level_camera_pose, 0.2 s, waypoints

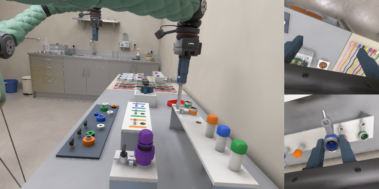R 135 87 556, 1 100 0, 0 0 100, 29. L -303 -34 1168, 0 100 0, -13 0 99, 110. Base. Camera 335, 2 26 96, 100 -7 0
R534522389501600500500500600029 L424492542500600500487500599110 B500500500

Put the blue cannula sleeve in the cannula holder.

R522522397500600500500500600000
